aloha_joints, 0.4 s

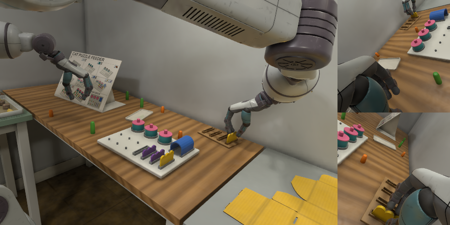R joints 78 50 -97 60 136 -52 -87, 739 -394 62, 2 6 -100, 33 94 6, 18, tips 21 39 153, 34 77 155, 9 77 154. L joints 14 66 -26 126 57 -51 3, 482 277 135, 1 0 -100, -76 65 0, 30, tips 22 -33 153, 34 -83 155, 9 -84 154. Torso joints 561. Base. Camera -222 -571 473, 83 44 -35, 49 -87 8
[0.237, 1.156, -0.458, 2.191, 0.988, -0.891, 0.052, 0.25, 0.022, -0.033, 0.153, 0.034, -0.083, 0.155, 0.009, -0.084, 0.154, 1.361, 0.878, -1.689, 1.040, 2.377, -0.902, -1.513, 0.15, 0.021, 0.039, 0.153, 0.034, 0.077, 0.155, 0.009, 0.077, 0.154, 0.561, 0.000, 0.000, 0.000]

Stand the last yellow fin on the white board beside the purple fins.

[0.237, 1.156, -0.459, 2.190, 0.987, -0.891, 0.052, 0.25, 0.022, -0.033, 0.153, 0.034, -0.083, 0.155, 0.009, -0.084, 0.154, 1.348, 0.873, -1.683, 1.034, 2.372, -0.887, -1.518, 0.15, 0.021, 0.039, 0.153, 0.034, 0.078, 0.155, 0.009, 0.078, 0.154, 0.561, 0.000, 0.000, 0.000]
